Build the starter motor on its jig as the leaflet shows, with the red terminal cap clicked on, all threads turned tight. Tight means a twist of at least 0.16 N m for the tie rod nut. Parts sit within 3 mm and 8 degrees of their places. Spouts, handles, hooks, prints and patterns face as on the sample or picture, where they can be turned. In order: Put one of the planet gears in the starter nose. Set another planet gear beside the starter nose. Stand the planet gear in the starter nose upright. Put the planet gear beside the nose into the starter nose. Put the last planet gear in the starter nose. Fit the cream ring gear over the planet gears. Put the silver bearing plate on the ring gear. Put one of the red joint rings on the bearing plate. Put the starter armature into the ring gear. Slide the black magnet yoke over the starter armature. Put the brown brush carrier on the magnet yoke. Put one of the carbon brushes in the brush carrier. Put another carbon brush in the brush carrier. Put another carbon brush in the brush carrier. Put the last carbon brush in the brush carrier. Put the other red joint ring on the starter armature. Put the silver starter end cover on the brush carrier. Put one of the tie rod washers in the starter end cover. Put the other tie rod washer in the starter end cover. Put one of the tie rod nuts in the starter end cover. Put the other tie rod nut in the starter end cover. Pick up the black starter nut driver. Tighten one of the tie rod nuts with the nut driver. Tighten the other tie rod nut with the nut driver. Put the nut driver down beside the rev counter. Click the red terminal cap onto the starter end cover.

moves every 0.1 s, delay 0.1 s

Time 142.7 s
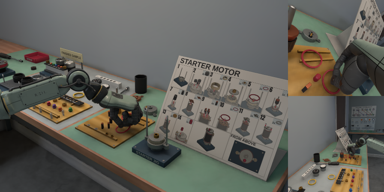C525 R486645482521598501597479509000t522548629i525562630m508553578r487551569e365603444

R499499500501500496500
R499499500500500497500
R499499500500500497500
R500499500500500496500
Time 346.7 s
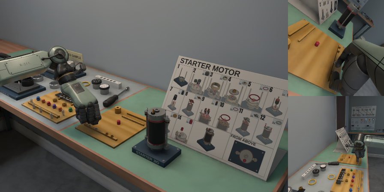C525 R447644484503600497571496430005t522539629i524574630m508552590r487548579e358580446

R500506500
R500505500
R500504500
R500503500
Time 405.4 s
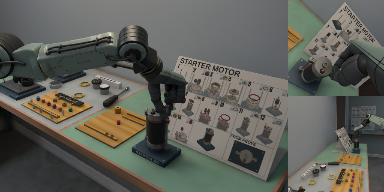C525 R515609442508599493567500575000t520547648i522566649m508553583r487549573e409561430

R501499500503501503500
R501499499503500502500
R501500499502500502500
R501500499502501503500
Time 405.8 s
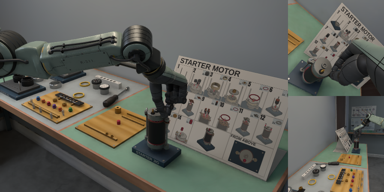C525 R515609442505600496567500574000t520547648i522566649m508553583r487549573e411559429

R501500499503501503500
R501500499503501503500
R501500499502501503500
R501500499502500503500
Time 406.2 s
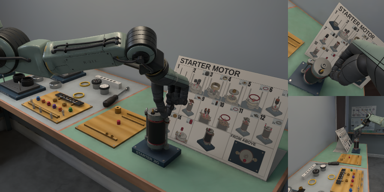C525 R515609441500600500568500573000t520547648i522566649m508553583r487549573e413557428

R500500500503500502500
R501499500503501502500
R501500499503501503500
R501499499503501503500
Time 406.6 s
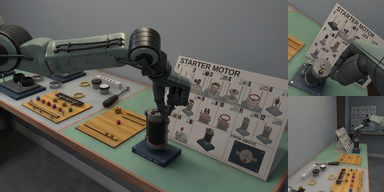C525 R515609441497600504569500572000t520547648i522566649m508553583r487549573e415555427

R501500499502501503500
R501500499502500502500
R500500499503500502500
R500500499503501503500
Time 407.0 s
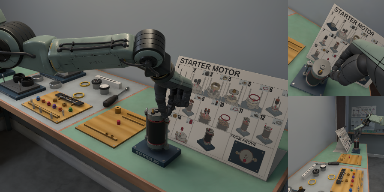C525 R515609441493599508569500572000t520547648i522566649m508553583r487549573e417553426

R501500499502501503500
R501499499502500503500
R501499499503500503500
R501500499503501502500
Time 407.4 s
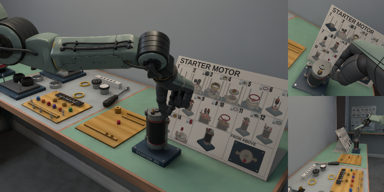C525 R516609441488599512570500572000t520547648i522566649m508553583r487549573e420550425

R501500499503501502500
R500500499503501503500
R500500499502501503500
R501499499502500502500
